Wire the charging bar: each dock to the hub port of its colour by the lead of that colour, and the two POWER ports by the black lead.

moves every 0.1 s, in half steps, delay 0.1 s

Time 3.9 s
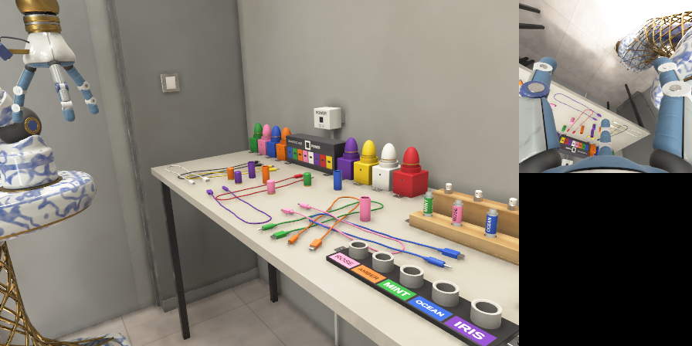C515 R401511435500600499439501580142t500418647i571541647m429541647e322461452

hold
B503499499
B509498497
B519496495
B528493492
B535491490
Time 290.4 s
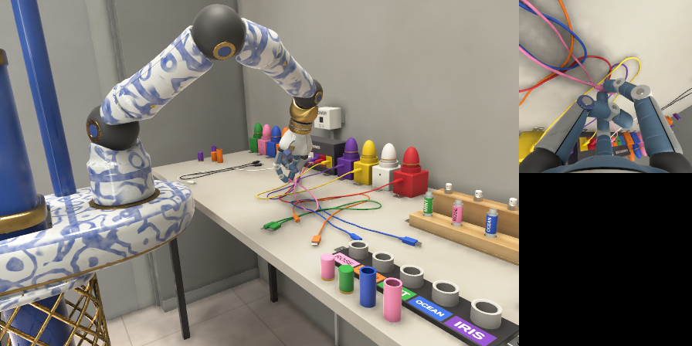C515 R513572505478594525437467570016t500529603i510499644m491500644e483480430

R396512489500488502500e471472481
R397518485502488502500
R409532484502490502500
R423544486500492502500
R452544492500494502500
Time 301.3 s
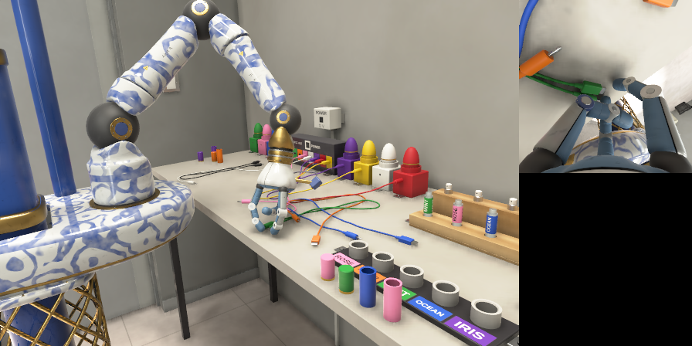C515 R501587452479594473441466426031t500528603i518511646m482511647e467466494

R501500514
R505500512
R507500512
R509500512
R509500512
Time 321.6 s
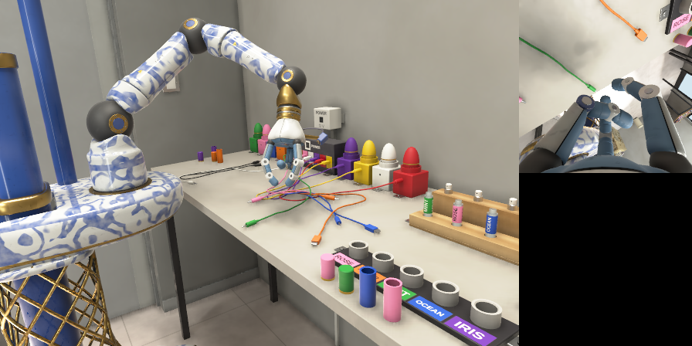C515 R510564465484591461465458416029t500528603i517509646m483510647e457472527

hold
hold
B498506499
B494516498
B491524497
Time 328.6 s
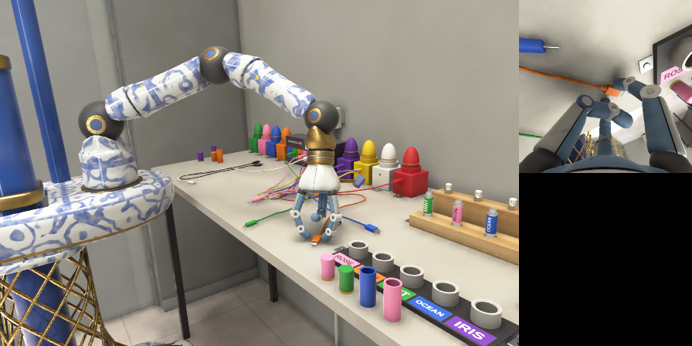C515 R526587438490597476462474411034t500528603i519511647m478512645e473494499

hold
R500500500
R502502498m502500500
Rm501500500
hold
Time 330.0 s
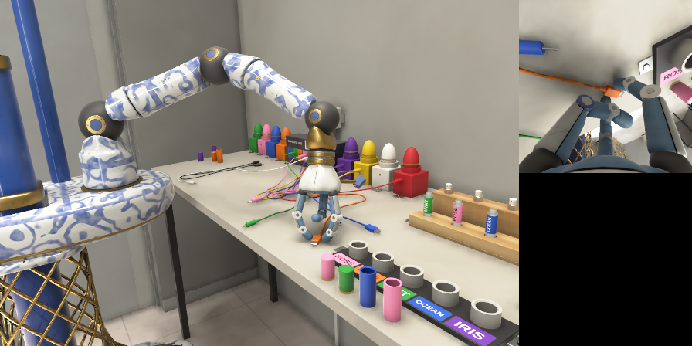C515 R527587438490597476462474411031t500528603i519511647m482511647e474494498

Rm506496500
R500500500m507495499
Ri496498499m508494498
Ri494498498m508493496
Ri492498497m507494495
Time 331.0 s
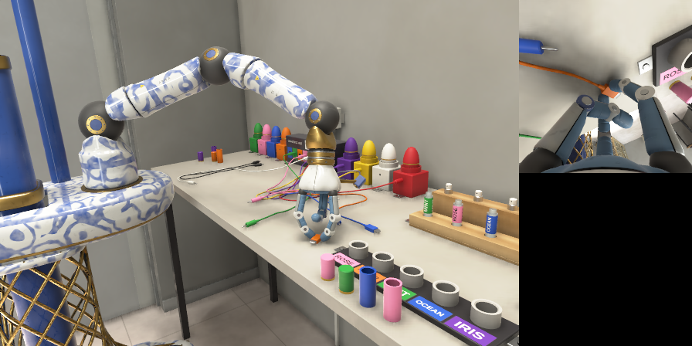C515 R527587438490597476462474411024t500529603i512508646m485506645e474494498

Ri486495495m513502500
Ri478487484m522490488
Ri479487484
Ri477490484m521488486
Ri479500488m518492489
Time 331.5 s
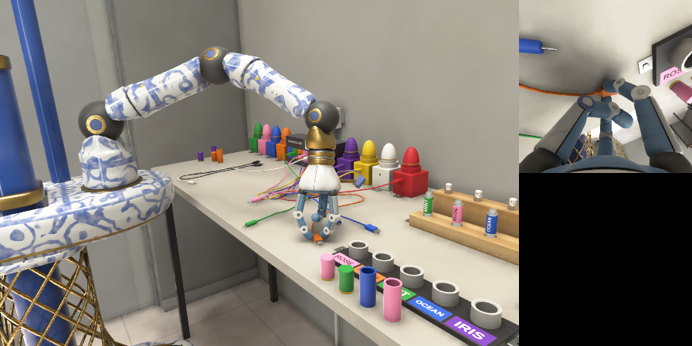C515 R527587438490597476462474411020t500529603i508494640m487509645e474494498

Ri487509497m512490493
Ri501509504m502491497
Ri494498495m508494494
hold
hold
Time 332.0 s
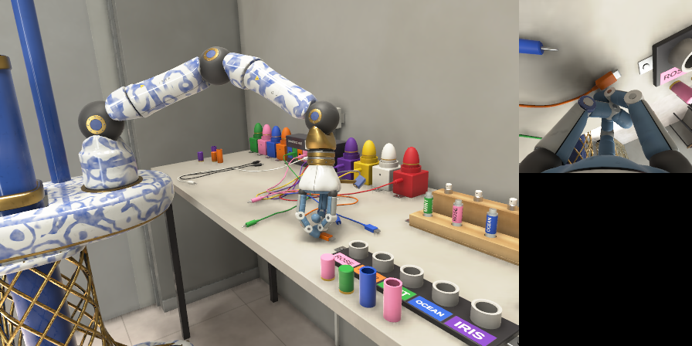C515 R527587438490597476462474411015t500529603i490493630m499505640e474494498

R500484500i496500497
R500470502
R500468502
R500478500
R500488498
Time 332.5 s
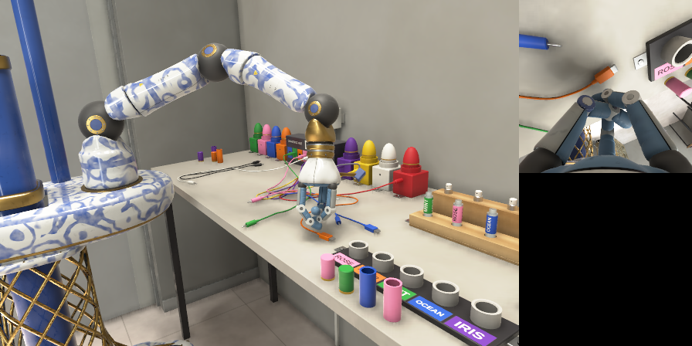C515 R527582438490597476462474411016t500529603i488491628m502504638e472491499

hold
hold
hold
Ri497501498m491502508
Ri519513515m480507508
Rm481506507
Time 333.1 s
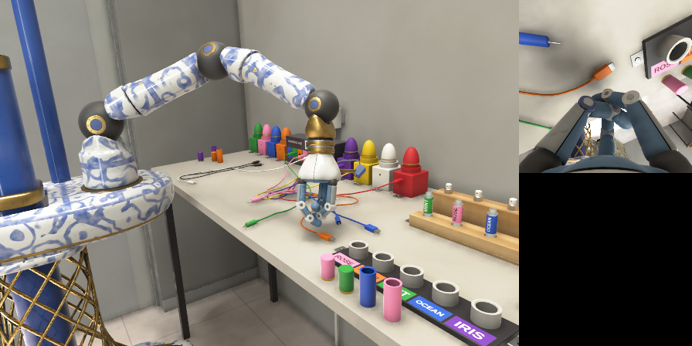C515 R527581438490597476462474411016t500529602i491493631m495506644e472491499

Ri519512513
Ri518511508
hold
hold
hold
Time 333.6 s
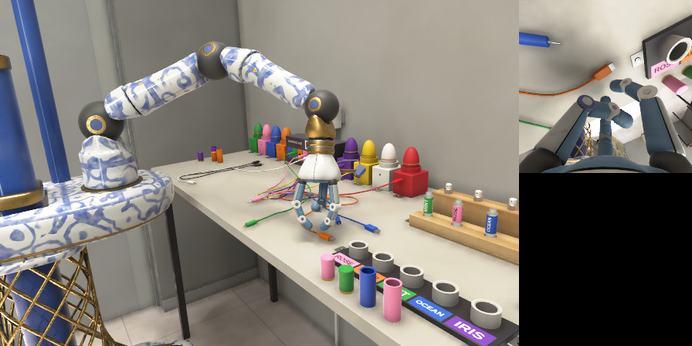C515 R527581438490597476462474411029t500529603i516509646m482510646e472491499

hold
hold
R500490500
R500484500
hold
R500502502
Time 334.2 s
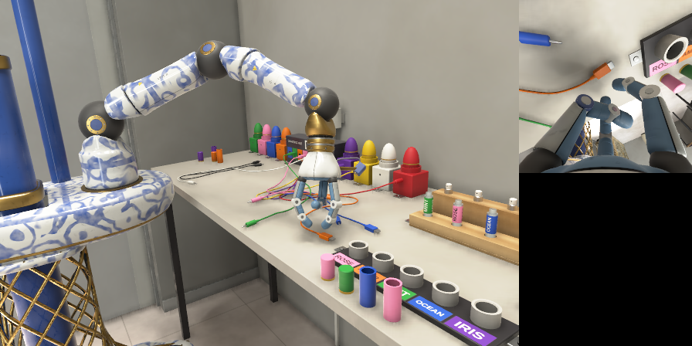C515 R527579438490597476462474411030t500529603i518510646m482510646e472490499

hold
hold
hold
R504498504500492500500
R508494508500480500500
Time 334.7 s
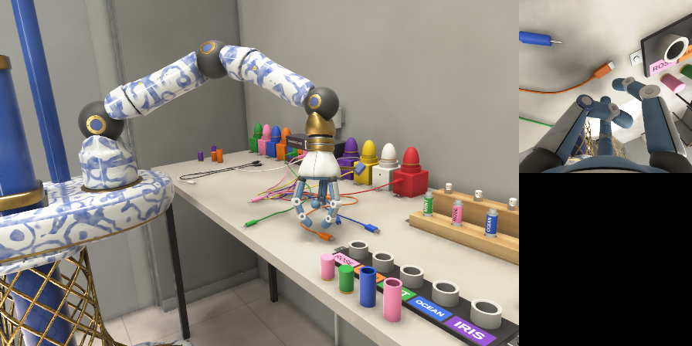C515 R527579438490597476462474411030t500529603i518510646m482510646e472490499

R504494508500460500500
R498496506500444502500
R496496504500436502500
R498498502500436500500
R496498502500436500500
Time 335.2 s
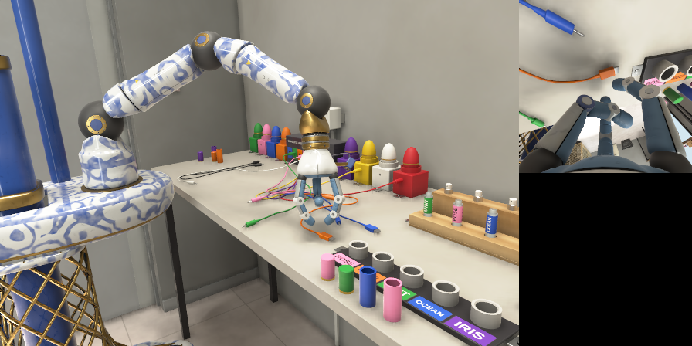C515 R528578440501597474504474404030t500529603i518510646m482510646e467481499

R496498502500436502500
R496500502500438502500
R498502500500440500500
R500504500502458500500
R502508502502478500500
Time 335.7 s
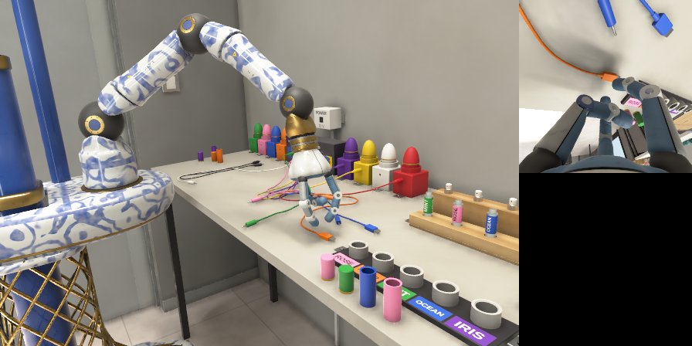C515 R527578441515597479555474421030t500528603i518510646m482510646e462473491

R504508504500490500500
hold
hold
hold
R502514500
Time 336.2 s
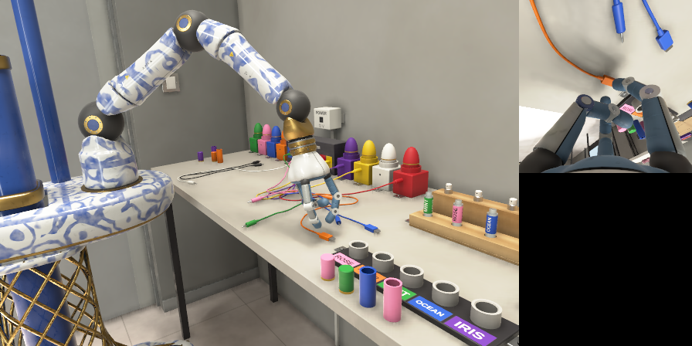C515 R528580441516597480560474424030t500529603i518510646m482510646e462473491

R502528500500498500500
R502534500
R500528500500498500500
R500520500
R500510500
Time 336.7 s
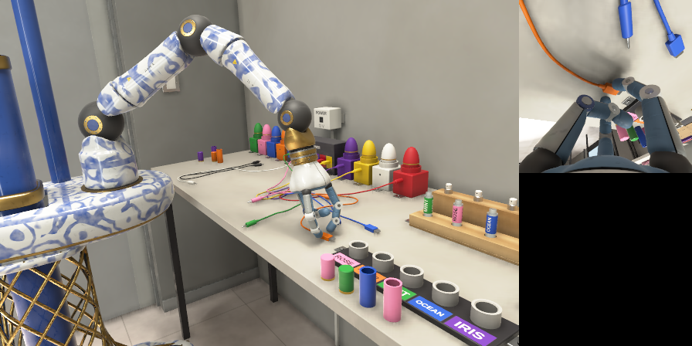C515 R528586441516597480561474425030t500529603i518510646m482510646e464476490

hold
Ri501501501
Ri502502501
Ri503502501m499500501
hold
R500500500i504503501
R500498502500502500500i503502501
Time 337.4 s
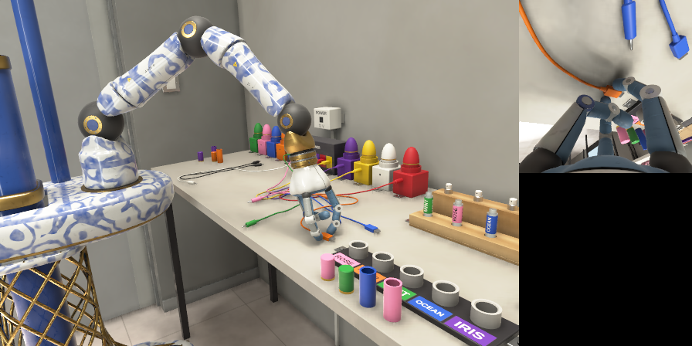C515 R528587441517597480561474425031t500529603i519511647m482510647e465476489

Ri499499500m499500500
hold
hold
hold
hold
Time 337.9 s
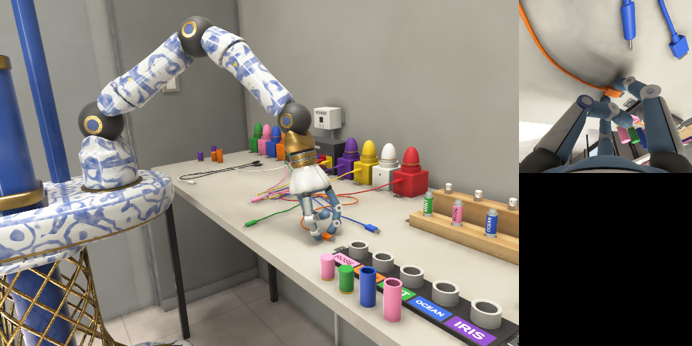C515 R528587441516597480561474425031t500529603i519511647m481510647e464476490

Ri497498500m504498500
Ri495497500m505497500
hold
Ri496497500m504498500
Ri495497499m505498499
Ri493496498m506498499
Ri492496497m507498498
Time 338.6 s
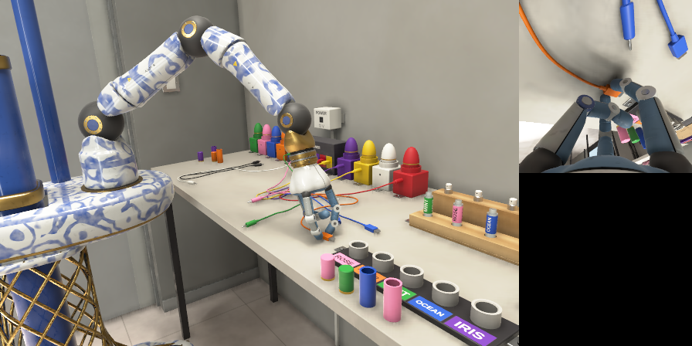C515 R528586441517597480561474425025t500528603i515508648m486508647e464476490

Ri491496496m507498497
Ri491497495m507499496
Ri491498494m508499495
Ri491500494m508500494
Ri491502494m509500494
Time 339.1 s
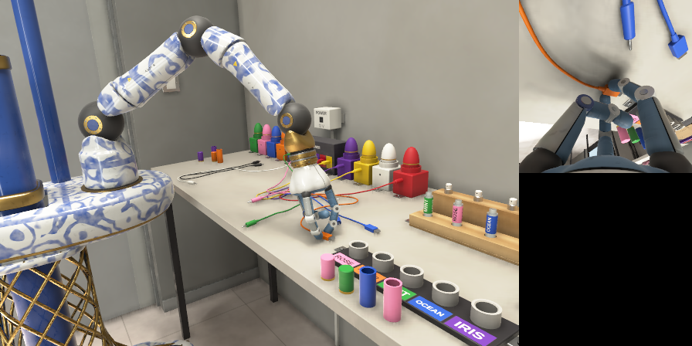C515 R528587441516597480561474425023t500529603i513506646m486507646e464476490

Ri486498497m513496497
Ri477490485m523489485
hold
Ri478493484m523492484
Ri478499488m522497488
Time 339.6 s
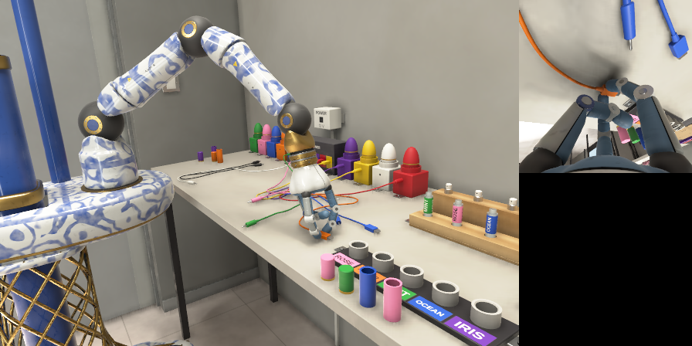C515 R528587441516597480561474425020t500529603i512500643m486501644e464476490

Ri478501489m522499489
hold
hold
hold
hold
R500484500
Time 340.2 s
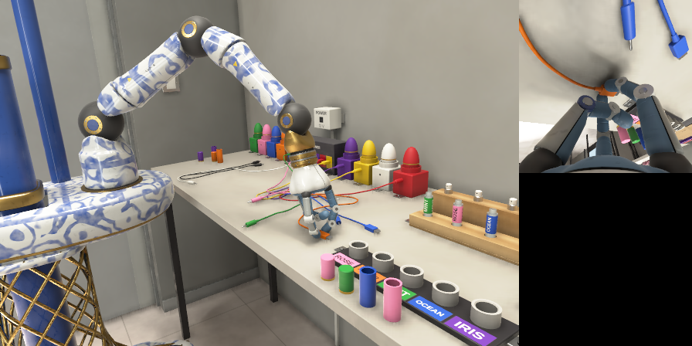C515 R528587441516597480561474425020t500529603i512501643m486502644e464476490

R500470500500498500500
R500470500
R500478500
R500488500
hold
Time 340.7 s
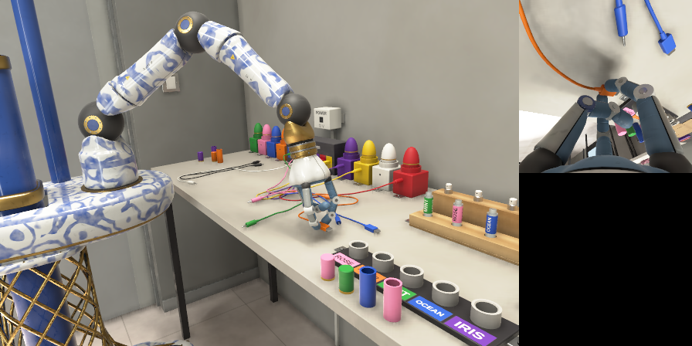C515 R529581441517597480561474425020t500528603i512501643m486502644e462473490

hold
hold
R496476498
R490450496500496500500
R488420493500492500500
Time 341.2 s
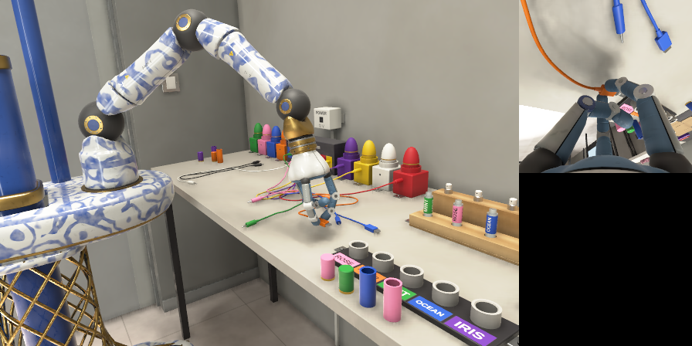C515 R528577441517597480562474426020t500529603i512501643m486502644e462472490

R488402495498486500500
R492394506498484500500
R493400524498482500500
R493426558498480500500
R492454588498480500500
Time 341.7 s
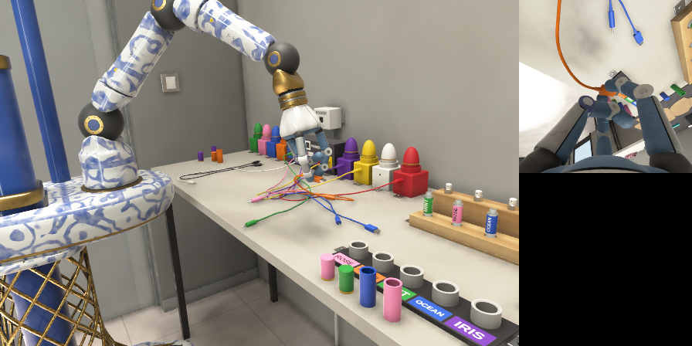C515 R525551446521596481572472437020t500528603i512501643m486502644e447457493

R491474604498480500500
R491484606500478500500
R489492610500476500500
R489496610498476500500
R489498610498476498500
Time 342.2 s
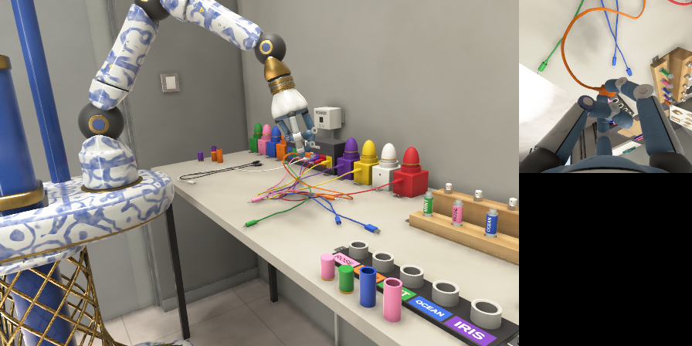C515 R522547474525595484583470454020t500529603i512501643m486502644e436451503

R491498610500474498500
R489500606500474500500
R491502606498474500500
R491504610498474498500
R489504608500474498500
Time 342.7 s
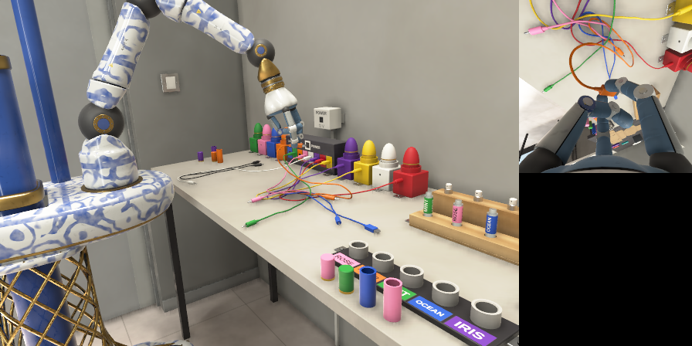C515 R520547503530595489591468475020t500528603i512501643m486502644e430448510

R489506606500474498500
R491506606500474498500
R491508608500472498500
R491508608500472498500
R489510608500474496500
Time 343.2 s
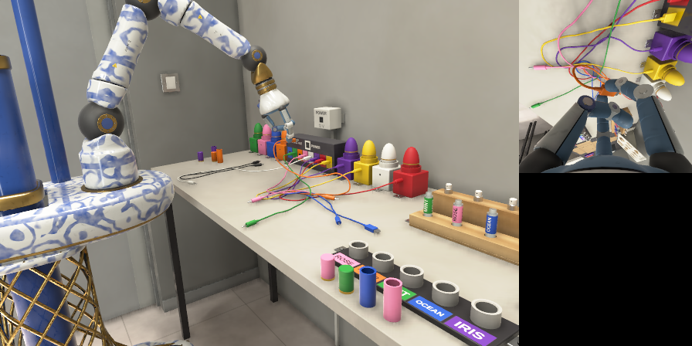C515 R517549532534594496594466498020t500529603i512501643m486502644e428449516

R491512608500474496500
R491514606500474498500
R491518604500476498500
R491522606500476498500
R491526606500478496500
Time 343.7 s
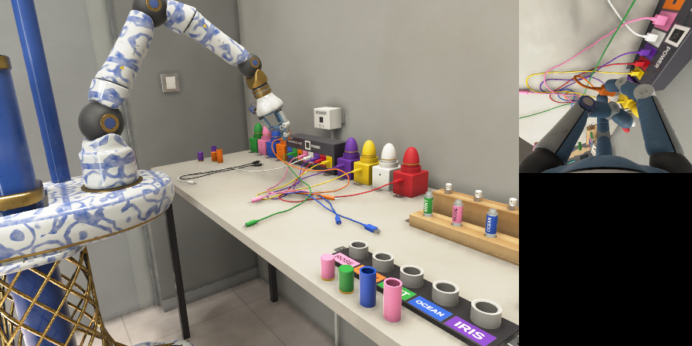C515 R515553557536593503592464518020t500528603i512501643m486502644e429452524

R491534602502478496500
R491544596502478498500
R494562584500480498500
R501578570500482498500
R515580563502482496500
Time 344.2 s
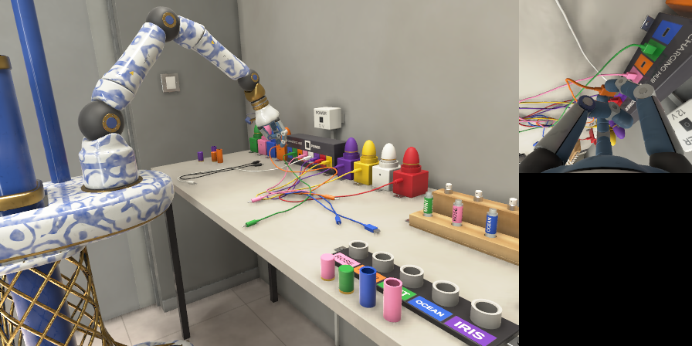C515 R513567584537592510585462536020t500529603i512501643m486502644e435464539

R531570556502484496500
R536544540502490498500
R535518524500494500500
R525502511
R514500507
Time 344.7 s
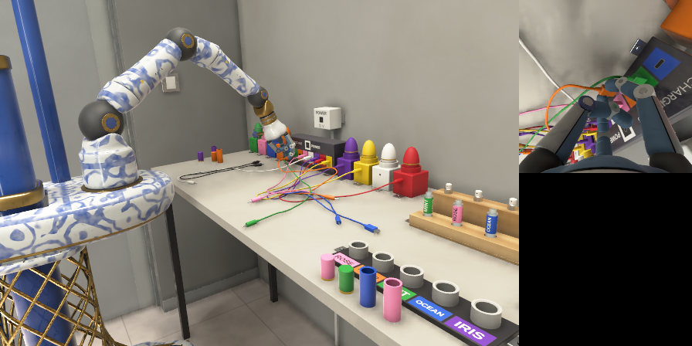C515 R520577594537592513582461543020t500528603i512501643m486502644e442475544

R508500502502500498500
R504500500
hold
hold
R508496504500498500500
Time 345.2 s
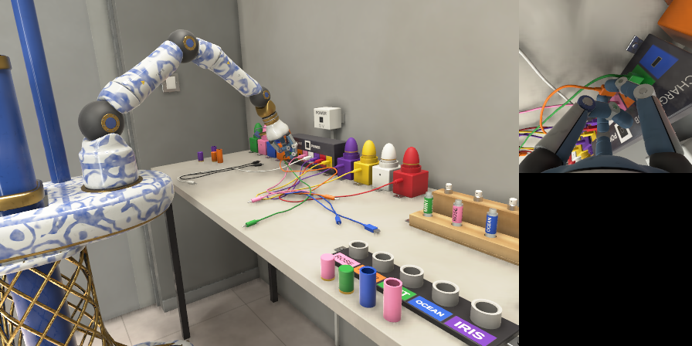C515 R522577595537592514581461543020t500529603i512501643m486502644e444477544

R518494509
R518496509
R514498509
R512498507
R512500507
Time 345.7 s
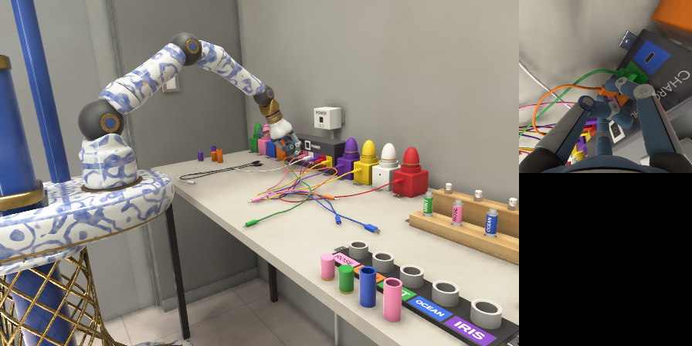C515 R526577597537592514581461543020t500528603i512501643m486502644e446480545

R512500507
R512500507
R510502504
hold
hold
R490500494
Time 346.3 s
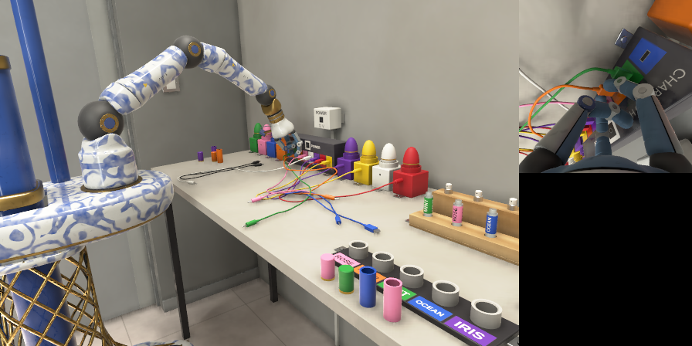C515 R527576597537592514581461543020t500529603i512499642m486500643e447481545

R475500485
R475500483
R484498491
R496502500
R504502504
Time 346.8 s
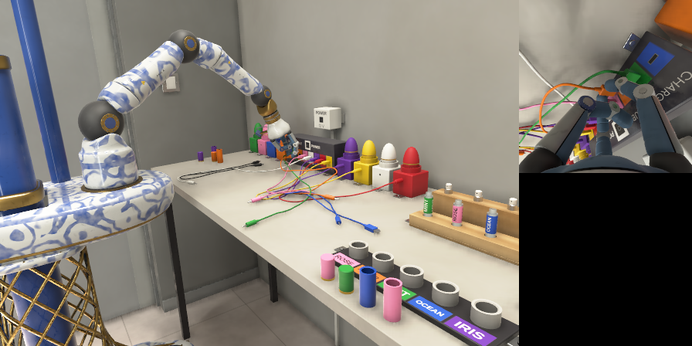C515 R523577595537592514581460543020t500528603i512500643m486502644e444477544

hold
R504500500
hold
hold
hold
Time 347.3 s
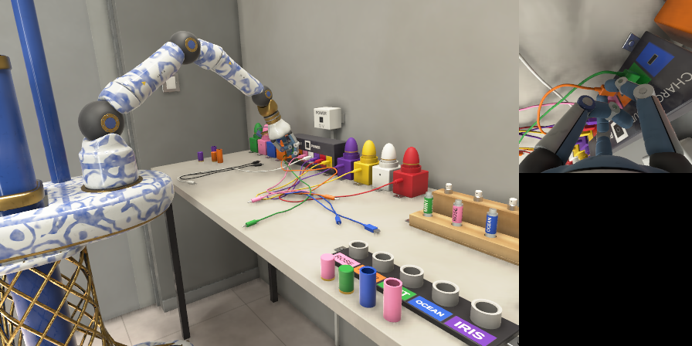C515 R523577595537592514581461543020t500529603i512500643m486502644e445478544

R500498502
R502498504
R506498506502502502500
R510498506
R514500507500500500500
R514500507
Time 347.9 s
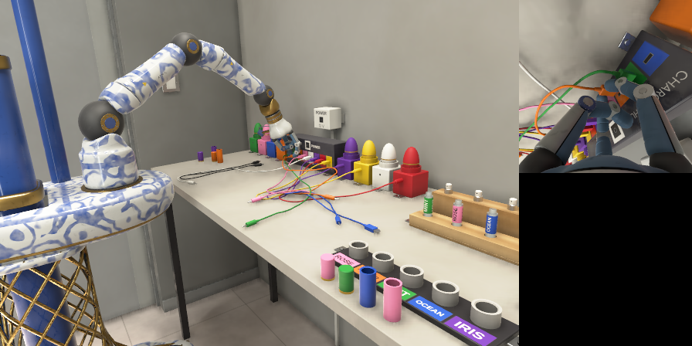C515 R525576597536592515582461542020t500529603i512501643m486502644e446480544

R512500507
R512500507
R510502506
hold
hold
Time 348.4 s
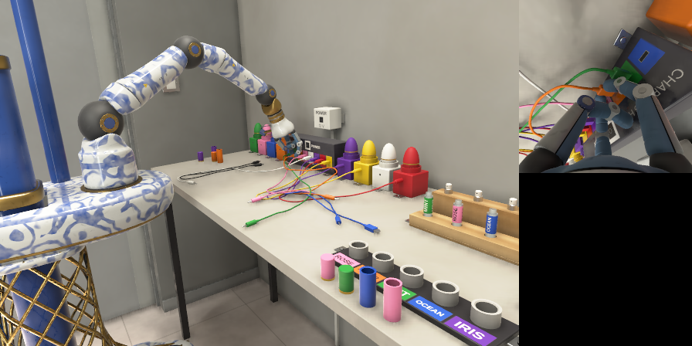C515 R527576598536592514582461543020t500529603i511498642m485499643e447481545

R512502505510500492500
R518504507517502483500
R518504507507502478500
R516502509497500478500
R512502507504500490500
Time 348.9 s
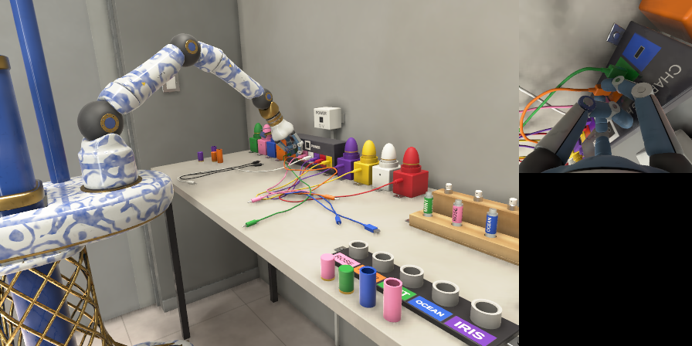C515 R529577599546587519577450540021t500529603i511495641m486498643e445480546

R508500502514500503500
R504502500508500502500
R498500498498500496500
R496500500494500496500
R498498498m523500489
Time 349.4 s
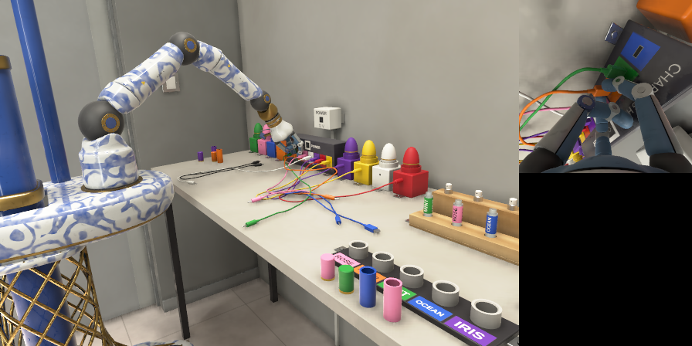C515 R529577599548585522576447538020t500529603i511497642m486500644e444478546

Ri479503490
hold
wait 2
Ri511506498m490506499
Rm489506498
Ri511506498m489506498
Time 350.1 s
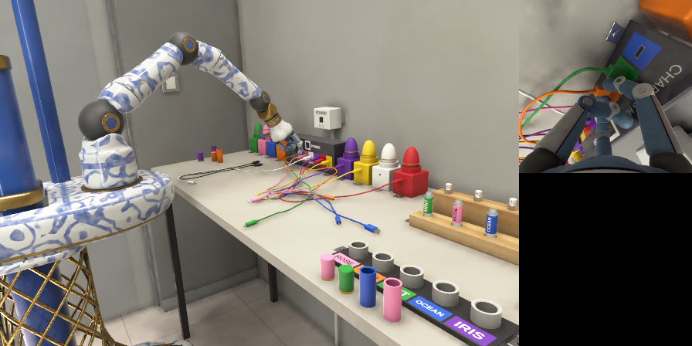C515 R528577598548585521576447539024t500529603i514499641m484503643e443478546

Ri509507502m494505501
Ri507508505m495505505
Ri505507507m500503506
Ri501503506m504500504
Ri500501505m503497504
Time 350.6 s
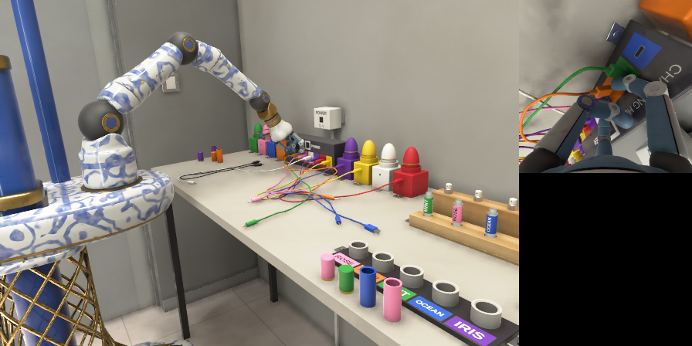C515 R528576598548585521576447539030t500529603i520506642m481508644e443478546

Ri502499505m501496503
Ri503498503m499498500
Ri504497500m497500497
Ri506497497m492503497
Ri505497499m497501499
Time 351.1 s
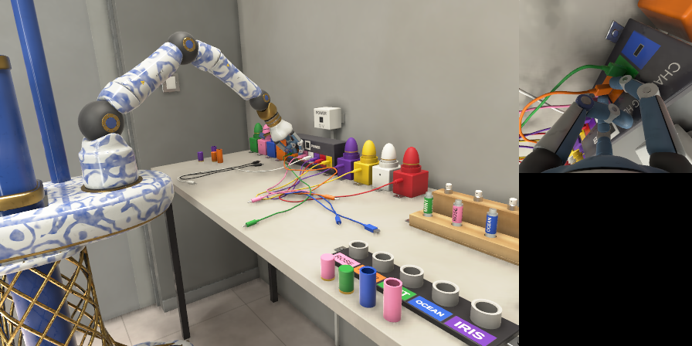C515 R529576598549585521576447539028t500529603i518504646m482505645e443478546

R496496500t500500499i505498499m497501500
R492488496500498502500i505498499m496501501
R479488485500492508500m495502502
R467494478499486516500i503501499m499501501
R475508481497488512500i500503501m502500501
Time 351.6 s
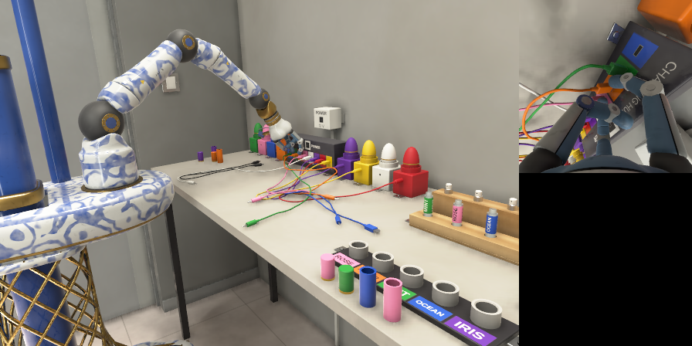C515 R526575597546586522576449540032t500529602i521502643m478506645e443475543

R488518489t500500501i496503501m504501501
R496516498i495503501m504501501
Rt500500499i495503501m503502501
R500502498t500500499i495503501
Rm502501500
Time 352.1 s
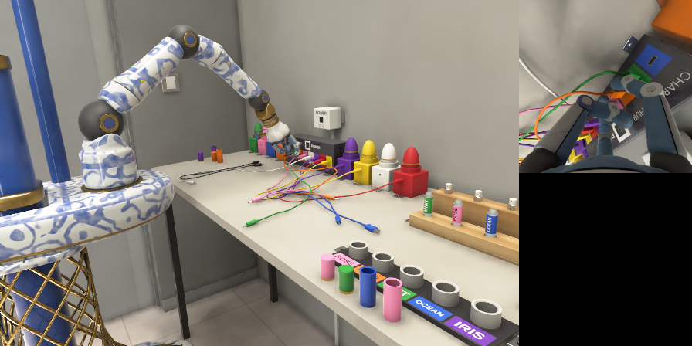C515 R523577595540588524576453545029t500529602i517507644m482509646e445474540

Rt500500501i498501501
Ri500501501
Ri497499500m503499500
Ri497499500
Rt500500499
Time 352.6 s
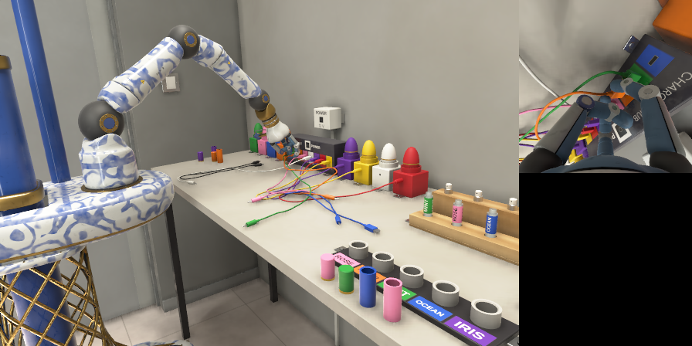C515 R523577595540588524576453545026t500529603i514508645m484509646e445474540

Ri497499500m503499500
hold
Ri497499500m503499500
Rt500500501i497499500m503499500
hold
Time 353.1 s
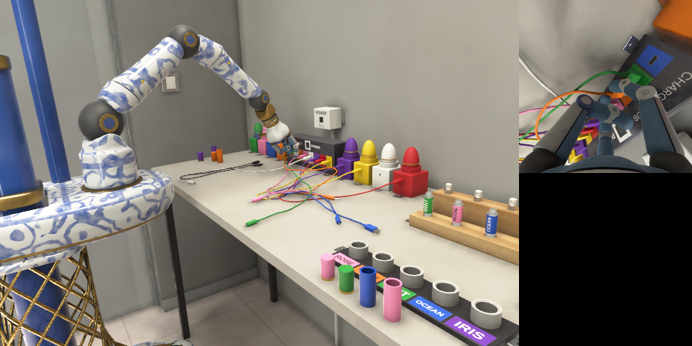C515 R523577595540588524576453545024t500529602i513507646m485508648e445474540

Ri497500500m503499500
Rt500500499i496500500m504499500
hold
hold
Rt500500501i503502500m498503500
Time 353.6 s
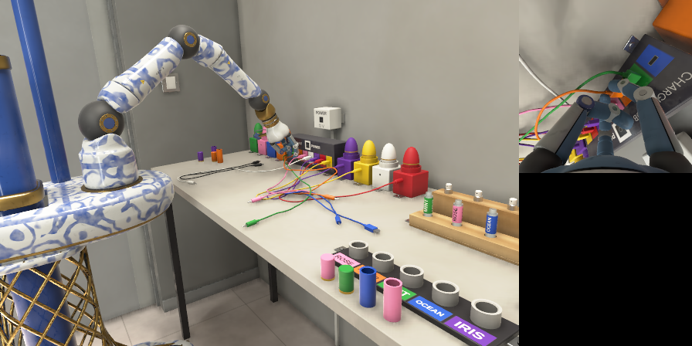C515 R523577595540588524576453545023t500529601i512506647m486507649e445474540

hold
Rm499504500
Rm499504500
Rt500500499m499504500
Rt500499499i499500500m498503500
Rm497502500
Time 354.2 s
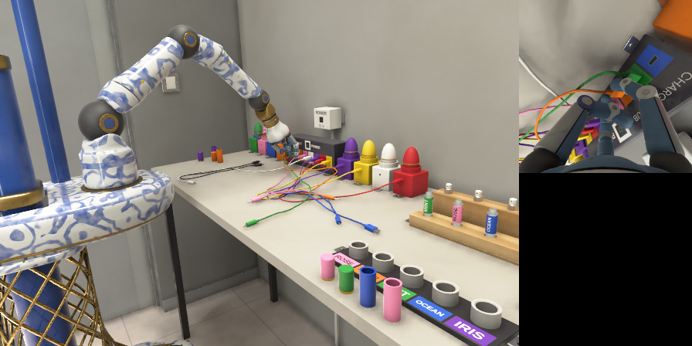C515 R523577595540588524576453545027t500528602i515508647m484511648e445474540

Rm497501499
Rt500500501m497499500
Rm498498499
Rm500496499
Rm502496499
Rt500500499m503499500
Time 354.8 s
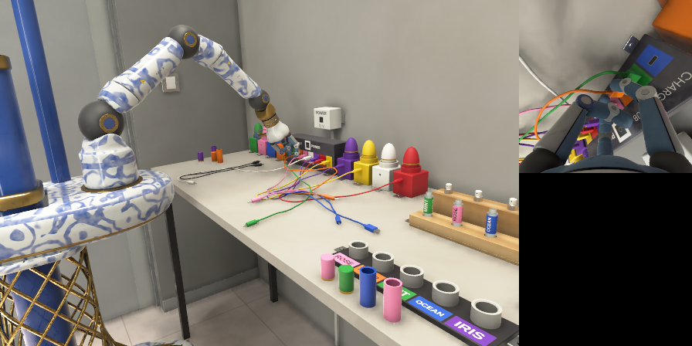C515 R523577595540588524576453545026t500528603i515508647m483508646e445474540

R498500498m502501500
R494500496
Rt500500501
hold
Rm500501500
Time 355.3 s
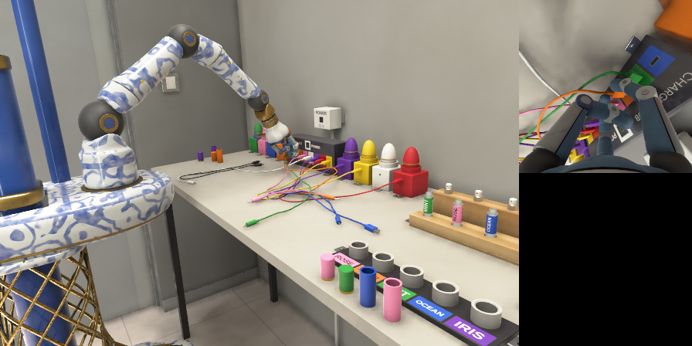C515 R522578594540588524576453545025t500528602i514508647m485508646e445474540

hold
Rt500500499i497498500m503499500
hold
Ri496498499
Rm503498500
